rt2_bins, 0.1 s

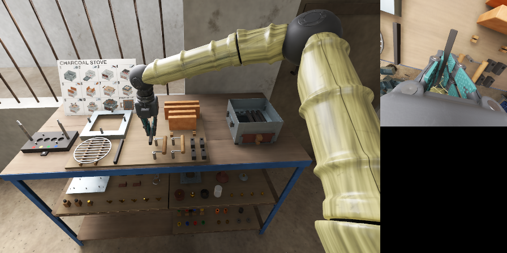R 742 60 118, 1 0 -100, -9 -100 -1, 12. Base. Head -9 39. Camera 135 -14 617, 76 -12 -64, -15 -99 0

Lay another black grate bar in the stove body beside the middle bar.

0 131 106 134 128 128 128 255 128 128 128 128 128
